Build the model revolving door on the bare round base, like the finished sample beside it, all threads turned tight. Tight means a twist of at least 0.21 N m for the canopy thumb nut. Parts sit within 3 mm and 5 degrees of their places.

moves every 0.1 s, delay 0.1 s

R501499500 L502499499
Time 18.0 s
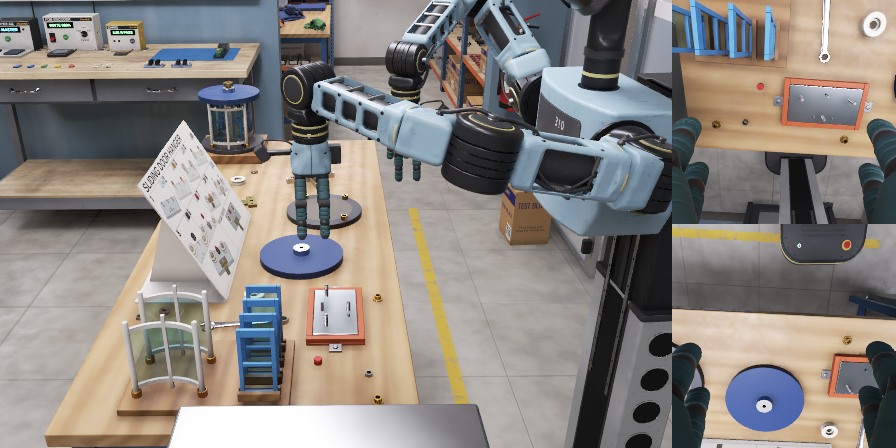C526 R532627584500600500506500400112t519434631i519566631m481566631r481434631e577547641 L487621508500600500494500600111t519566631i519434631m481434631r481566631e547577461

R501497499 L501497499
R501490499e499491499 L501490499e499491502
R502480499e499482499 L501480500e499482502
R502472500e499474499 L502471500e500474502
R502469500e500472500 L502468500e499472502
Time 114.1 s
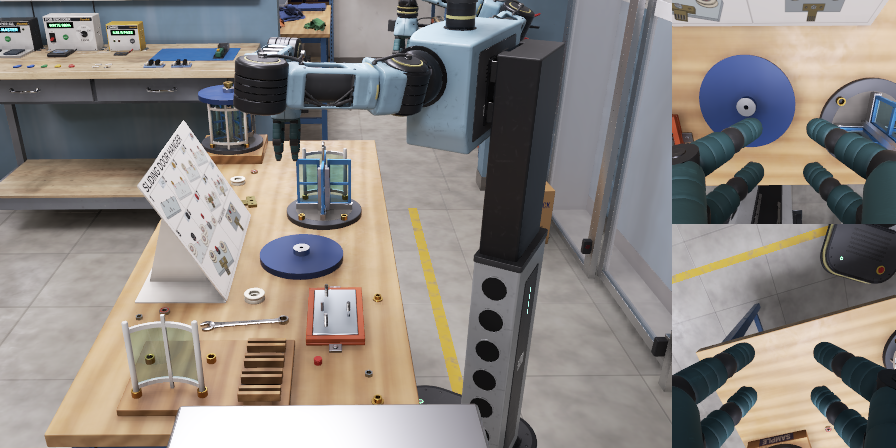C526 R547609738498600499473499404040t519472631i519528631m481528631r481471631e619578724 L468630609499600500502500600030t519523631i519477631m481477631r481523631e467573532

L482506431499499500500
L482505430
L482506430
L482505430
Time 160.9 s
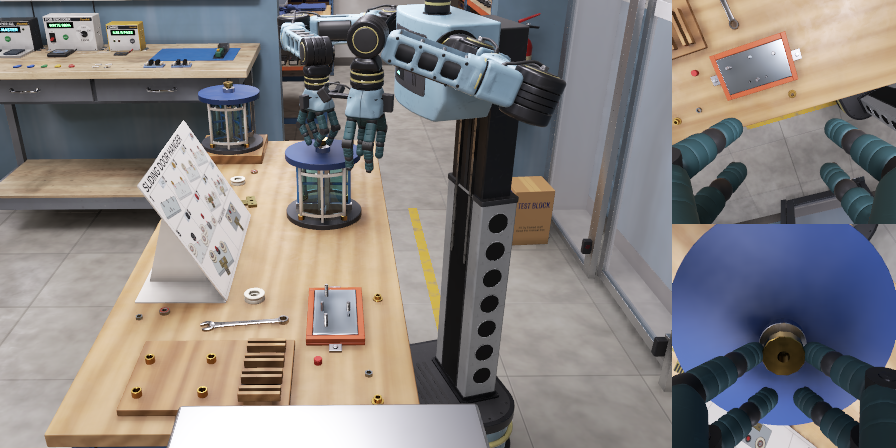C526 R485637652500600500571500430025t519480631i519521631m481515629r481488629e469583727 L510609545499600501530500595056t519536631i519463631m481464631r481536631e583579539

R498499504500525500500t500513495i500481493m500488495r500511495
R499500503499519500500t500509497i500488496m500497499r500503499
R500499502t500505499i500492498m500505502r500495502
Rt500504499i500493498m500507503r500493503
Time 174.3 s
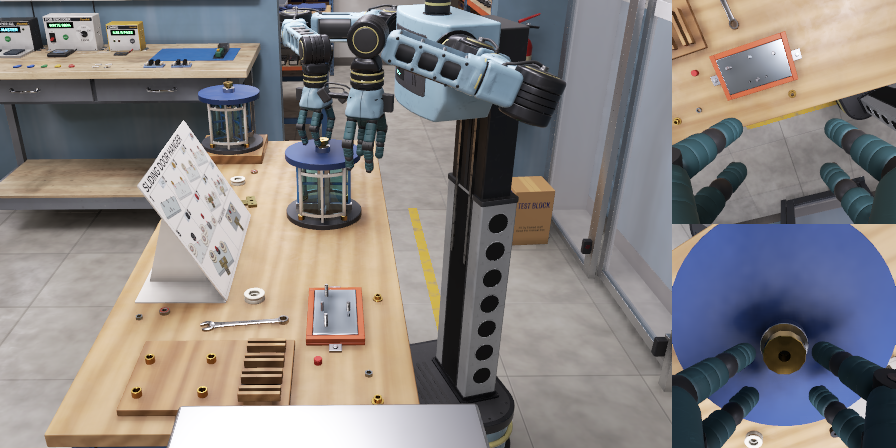C526 R484637657500600500458500409039t518473631i519527632m481527631r481473631e470581733 L510609545499600501530500595056t519536631i519463631m481464631r481536631e583579539

R501500500500492500500
hold
hold
hold
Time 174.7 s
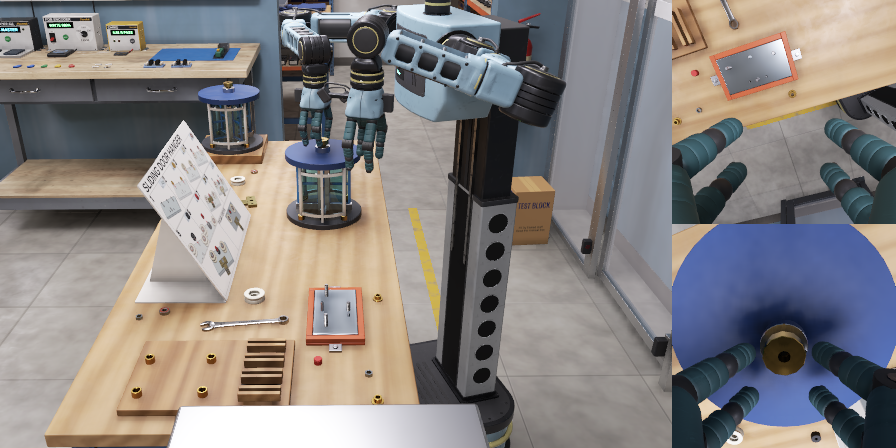C526 R484637657500600500468500405039t518473631i519527632m481527631r481473631e469581732 L510609545499600501530500595056t519536631i519463631m481464631r481536631e583579539

R500500501500498500500t500506500i500494500m500495500r500505500
R500500501500497500500
R501500501500498500500t500506500i500494500m500495500
R501499502500502500500t500505500i500494500m500495500r500505500
R501499502500505500500t500501500i500499500m500496500r500505500
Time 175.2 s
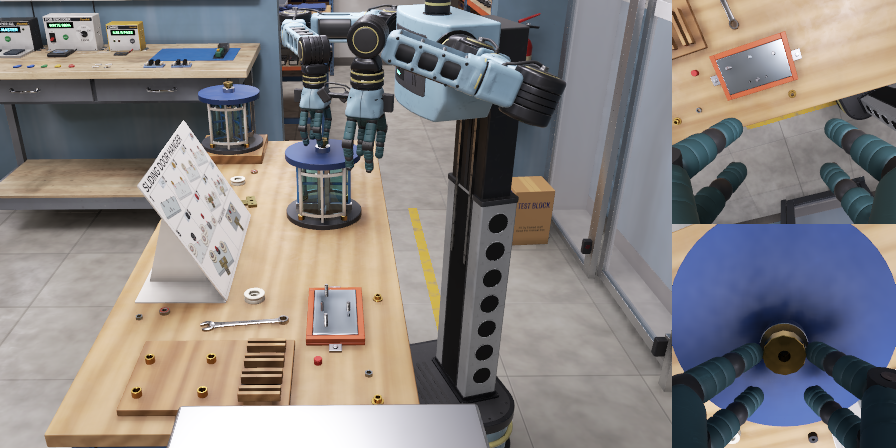C526 R484637657500600500471500404028t518478631i519523632m481523631r481477631e469581732 L510609545499600501530500595056t519536631i519463631m481464631r481536631e583579539

R501499503500507500500t500505498i500492497m500494498r500506498
R502500504500514500500t500515494i500477490m500480492r500519492
R503500505500523500500t500522490i500466483m500471485r500528486e500496503
R505499507500540500500t501519492i500469485m500478488r500522489
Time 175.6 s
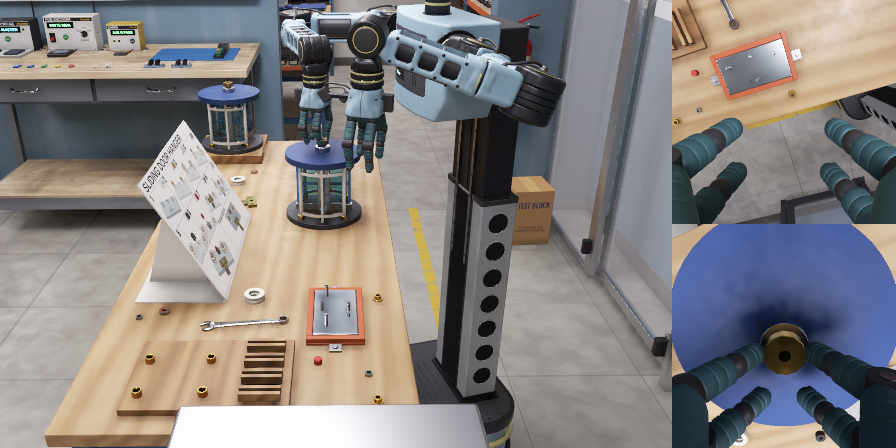C526 R484637657500600500463500407024t518480631i519521631m481514629r481485629e469581732 L510609545499600501530500595056t519536631i519463631m481464631r481536631e583579539

R506499508500555500500t501518493i500471487m500489494r500511495
R509499508500566500500t501516495i500474489m500492497r500507497
R511499507500571500500t500514495i500476490m500494498r500506498
R512499505500572500500t500513496i500478492m500496499r500504499
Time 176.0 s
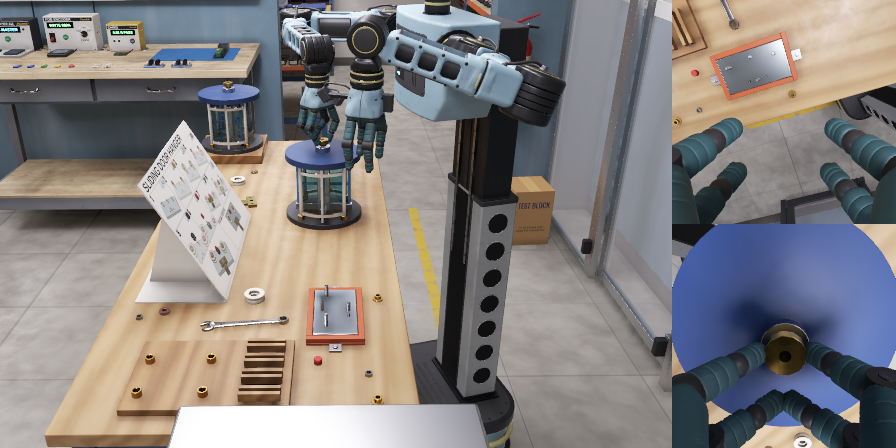C526 R485637659500600500420500440023t519481630i519521631m481505626r481494626e470581734 L510609545499600501530500595056t519536631i519463631m481464631r481536631e583579539

R512499503500572500500t500511496i500480493m500498499r500502499
R512499501500572500500t500510497i500482494m500499500r500501500
R512499499500572500500t500508498i500484495m500501501r500499501
R511499497500572500500i500485495m500502501r500498501e498498492
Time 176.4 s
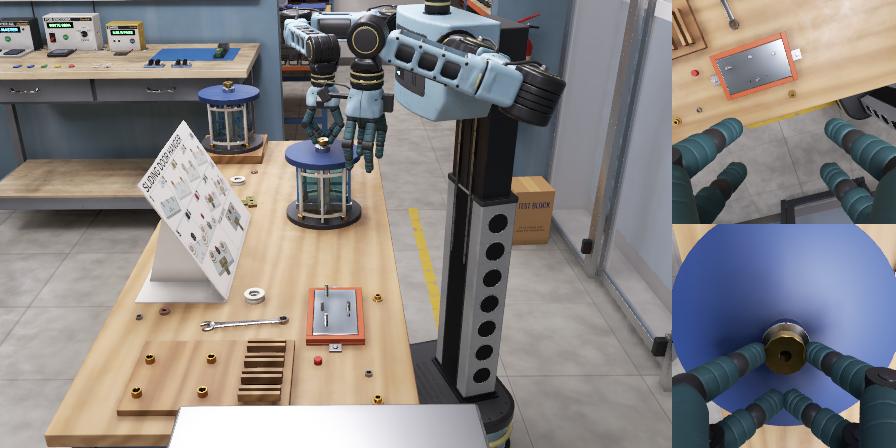C526 R489637660500600500402500518024t519481630i519521631m481506627r481493627e470581734 L510609545499600501530500595056t519536631i519463631m481464631r481536631e584579539

R510500495499572500500t500507498i500487496m500503501r500497501
R508500493499572500500t500506498i500488496m500504501r500496501
R506499492500572500500i500489497m500504501r500496501
R504499491500572500500
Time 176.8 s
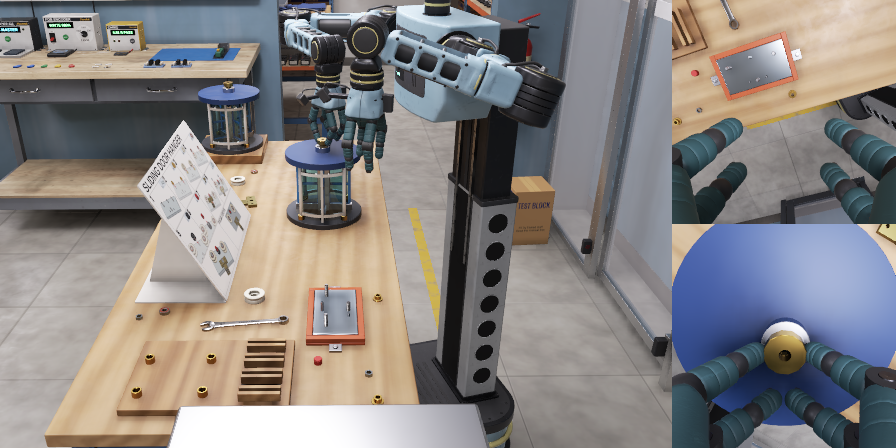C526 R492637658500600500446500584024t519480631i519521631m481509628r481490628e469581731 L510609545499600501530500595056t519536631i519463631m481464631r481536631e583579539

R502499490500572500500t500508498i500486496m500499500r500501500
R500500490500572500500t500510497i501484494m500495498r500505498
R497500491500572500500t500511497i501483494m500494498r500506498
R495500492500572500500i501483494m500496498r500504498
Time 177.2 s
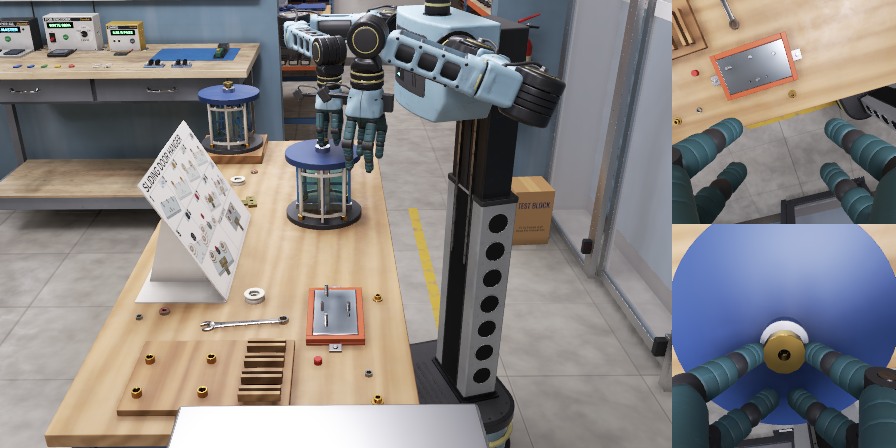C526 R493637654500600500526500597024t518480631i519521631m481510628r481489628e469582726 L510609545498600501530500595056t519536631i519463631m481464631r481536631e583579539

R494499493499572500500t500510497i501485495m500499500r500501500
R492499495499572500500t500509498i501486496m500502501r500498501
R491500497500572500500t500508498i501488496m500503501r500497501e500499498
R490500500500572500500t500507498i501489497m500504501r500496501e500497501
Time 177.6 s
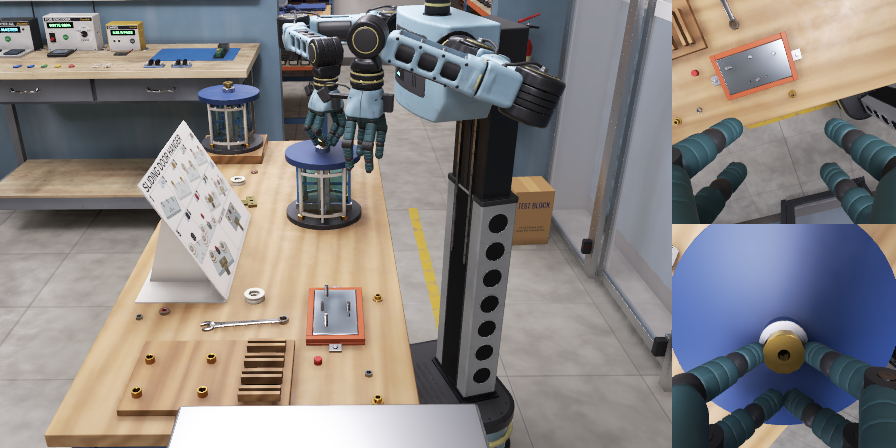C526 R490637651500600500589500547024t518480631i519520631m481507627r481492627e469583725 L510609545499600501530500595056t519536631i519463631m481464631r481536631e583579539

R490500502500572500500i501490497m500504501r500496501
R490500504500572500500t500506498i501491497m500504501r500496501
R491500506500568500500t500507498i501490497m500501501r500499501
R494500505500549500500t500509497i501487496m500498499r500502499
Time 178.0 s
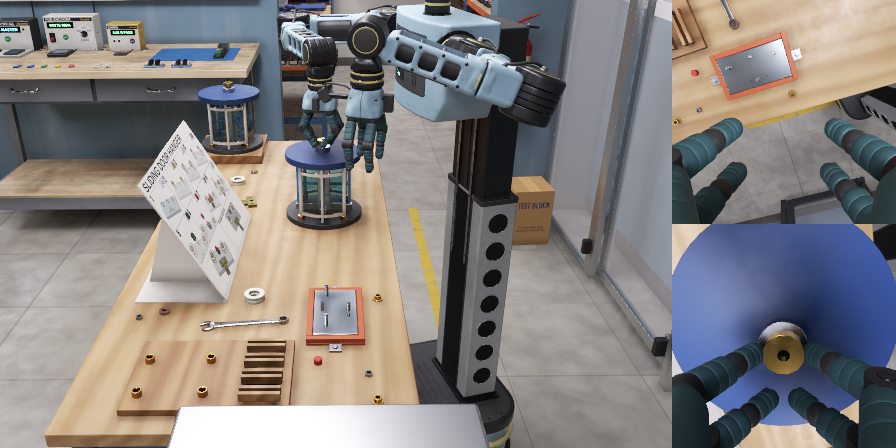C526 R487637651500600500594500466024t518480631i519520631m481511628r481488628e469582725 L510609545499600501530500595056t519536631i519463631m481464631r481536631e583579539

R498499504500527500500t500511497i501484495m500494498r500506498
Ri501484495
Ri501485495m500497499r500503499
Rt501509497i501486495m500501500r500500501
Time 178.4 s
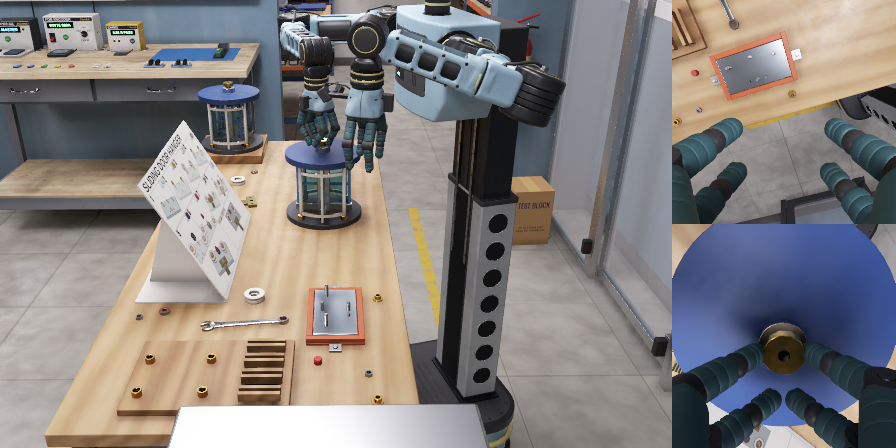C526 R485637652500600500571500430024t518480631i519520631m481508627r481491627e469582727 L510609545499600501530500595056t519536631i519463631m481464631r481536631e583579539

Rt501508498i501488496m500503501r500497501
R500500502500507500500t500506498i501490497m500505502r500495502
R499500504500520500500i501491498m500505502r500495502
R499500505500525500500i501492497r500496501
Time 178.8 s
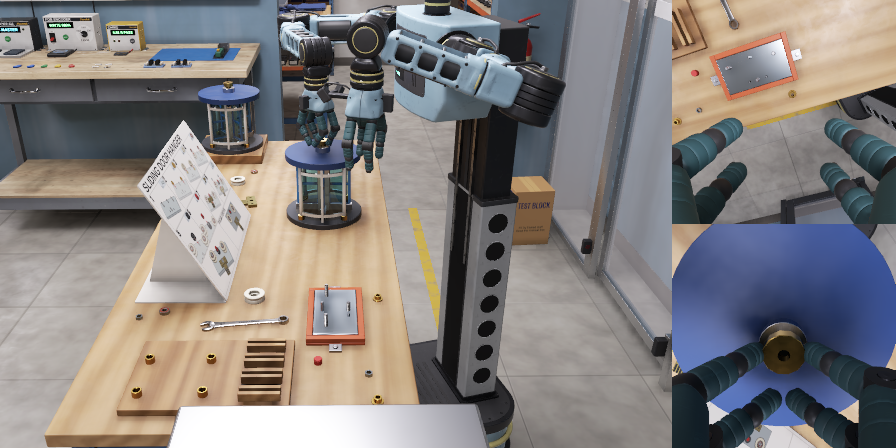C526 R485637652500600500570500429024t518480631i519520631m481509628r481490628e469582727 L510609545499600501530500595056t519536631i519463631m481464631r481536631e583579539

R499499504500520500500i501490497m500501500r500499500
Rt501508498i501488496m500497499r500502499
Rt501510497i501485495m500495498r500505498
Ri501484495m500494498r500506498
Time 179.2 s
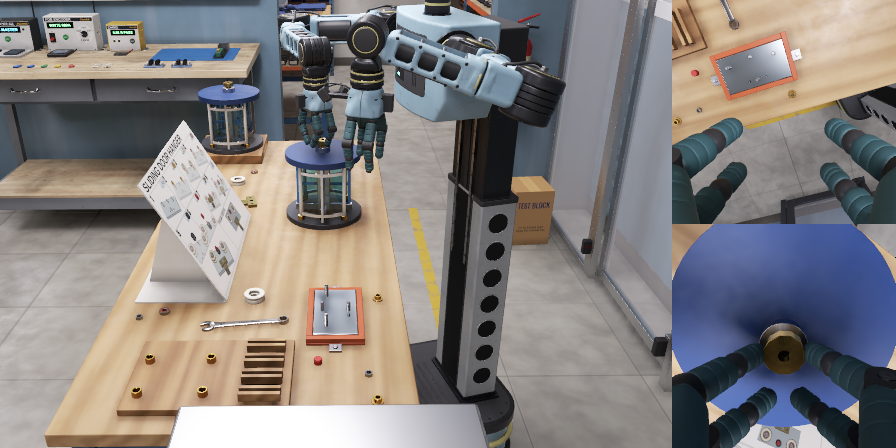C526 R484637653500600500552500415024t518480631i519521631m481512629r481487629e469583728 L510609545499600501530500595056t519536631i519463631m481464631r481536631e583579539

Ri501484495m500496499r500504499
Rt500507498i501489497m500499500r500501500
R502499501500497500500t500503499i500496499m500501500r500499500
R502498501500493500500t500499500i500501500m500503501r500497501
